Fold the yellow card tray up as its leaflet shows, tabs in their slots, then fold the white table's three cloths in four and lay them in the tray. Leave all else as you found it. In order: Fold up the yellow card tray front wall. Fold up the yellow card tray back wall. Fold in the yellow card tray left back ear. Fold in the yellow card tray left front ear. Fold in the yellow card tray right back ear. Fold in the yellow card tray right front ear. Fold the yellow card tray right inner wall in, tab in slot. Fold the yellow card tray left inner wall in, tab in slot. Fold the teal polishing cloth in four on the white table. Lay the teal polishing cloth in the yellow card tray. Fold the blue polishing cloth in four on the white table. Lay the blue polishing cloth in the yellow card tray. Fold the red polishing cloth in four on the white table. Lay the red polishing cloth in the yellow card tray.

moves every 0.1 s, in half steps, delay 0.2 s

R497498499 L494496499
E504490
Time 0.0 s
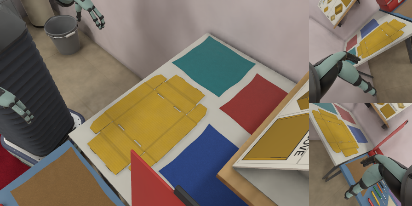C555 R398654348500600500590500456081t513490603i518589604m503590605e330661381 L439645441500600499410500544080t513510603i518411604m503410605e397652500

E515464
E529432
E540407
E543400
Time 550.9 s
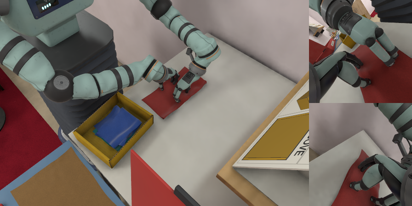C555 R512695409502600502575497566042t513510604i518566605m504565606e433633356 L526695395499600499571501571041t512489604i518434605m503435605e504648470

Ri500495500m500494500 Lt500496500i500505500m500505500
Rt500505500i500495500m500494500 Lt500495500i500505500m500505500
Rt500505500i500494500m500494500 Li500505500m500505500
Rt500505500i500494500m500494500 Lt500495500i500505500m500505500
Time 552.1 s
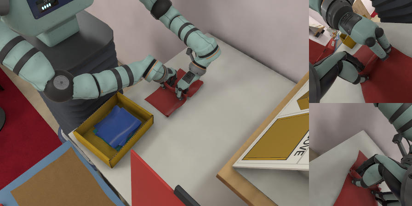C555 R512695409502600502575497566012t512520605i518546605m504545606e433633356 L526695395499600499570502571012t513477605i518452606m504453605e504648470

Rt501502499i500495499m500495499 Lt500493500i500508498m500506500
Rm500498499 Lt499492499m500506499
Rt501509498i499497499m500497498 Lt500493498m500503498
Rt501512498i499496498m500497498 Lt500488497i499507498m500504498
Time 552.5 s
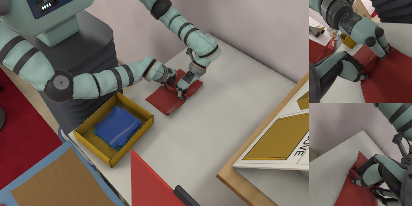C555 R512694409502600502575497566009t512521605i518543606m504541606e433633356 L526695395499600498570502571004t513474606i518458606m503458606e504648470

hold
hold
L498502501
hold
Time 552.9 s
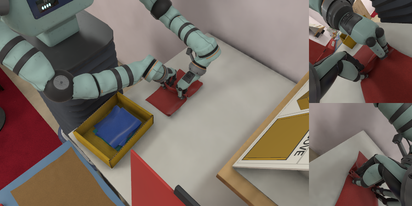C555 R512695409502600502575497566007t511521605i518542605m503541606e433633356 L526695395499600498570502571001t514472605i519459605m503459606e504648470

hold
R496500498t503513498m500496499 L497500500t499489497i498507497m501504498
Rt504517496i499493497m500495498 Lt500485495i498510496m501505498
Rt504517495i499494497m500494497 L498498501t500483494i498511495m501506497
R496498501m501494497
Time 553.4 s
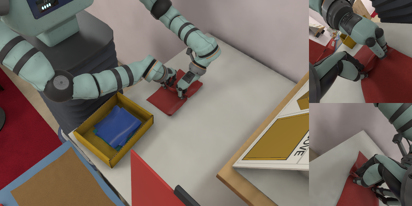C555 R512695409502600502575497566002t510525604i517539604m503540605e433633355 L526695395499600498571502571000t514472605i518458605m503459606e504648470

R496494501i500494497 L497494500t500482494
R497490500t504517495 L497490500
R497488500 L497488500
R496486501 L497486500
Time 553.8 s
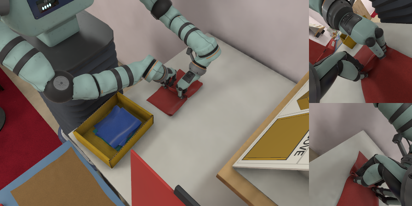C555 R512694409502600502575497566000t510526604i516538604m504539605e433633355 L526694395499600498571502571000t514471605i518458605m504459606e504648471

R496476501 L497478500t500483494
R497468500 L498468501
R496464501 L498464501
R496462501 L497462500
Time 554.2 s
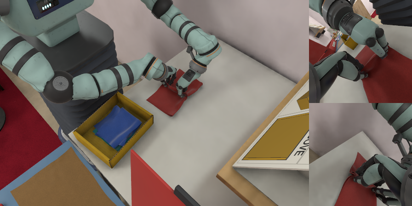C555 R512691409502600502575497566000t511527604i518539605m504540606e433632354 L526691395499600498570502571000t514471605i518458605m504459606e505648471

R496456498 L497458500e511490498
R496452498498498501500 L497454500e511488498
R496450501 L497450500502498499500e517484501
R496450501 L497450500
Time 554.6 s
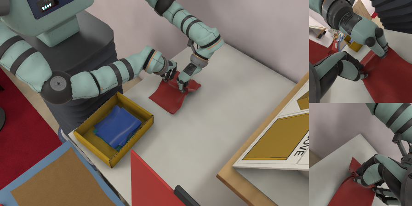C555 R512683409502600502575497566000t511527604i518540605m504540606e434628351 L526683395499600498570502571000t514471605i518458605m504459606e508646473

R494450500498498501500 L496450501
R496450498 L497450500501498502500
R497452500 L497450500
R497450500500498503500 L497450500500498500500
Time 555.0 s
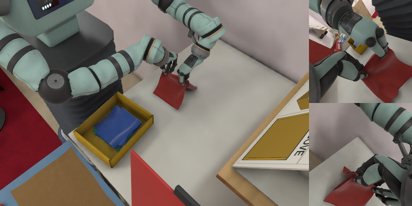C555 R512673409501600501574498567000t511527604i518540605m504540606e436623347 L526673395500600499570501572000t514471605i518458605m504459606e511642474

R496450501 L497450500
R496450501 L498450501
R494450500500498500500 L497452500502498499500e516480494
R494454500498498501500 L497454500
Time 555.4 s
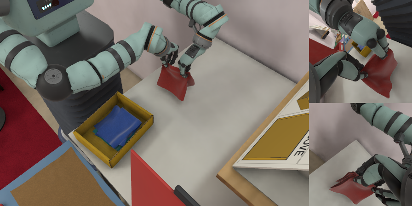C555 R512662409500600501574500568000t511527604i518540605m504540606e438617345 L526662395500600499569501573000t514471605i518458605m504459606e516637475

R496470501 L497470500
R497488500
hold
hold
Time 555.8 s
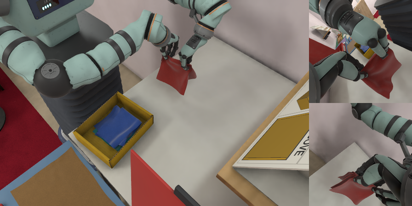C555 R512654409500600500573500568000t511527604i518540605m504540606e440611344 L526654395500600500568500573000t514471605i518458605m504459606e519633475

hold
hold
hold
hold
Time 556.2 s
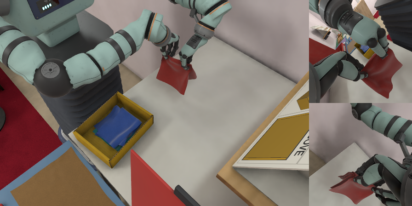C555 R512654409499600500573500568000t511527604i518540605m504540606e440611344 L526654395500600500568500573000t514471605i518458605m504459606e519633475

hold
hold
hold
hold
